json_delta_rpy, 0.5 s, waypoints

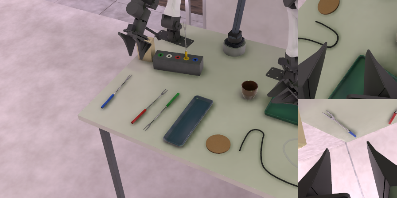R 363 -280 105, 73 4 -68, 9 98 16, 66. L 309 324 104, 65 -46 -60, -75 -53 -40, 69. Camera 1424 738 1188, -54 -50 -68, -61 79 -10

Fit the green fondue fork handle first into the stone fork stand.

{"right": {"position": {"x": 46.3, "y": 93.0, "z": -17.0}, "rotation": {"roll": -2.8, "pitch": 3.9, "yaw": 4.0}, "grip": 0.64}, "left": {"position": {"x": 74.4, "y": -55.3, "z": 36.0}, "rotation": {"roll": 7.0, "pitch": -7.3, "yaw": -16.7}, "grip": 0.73}}
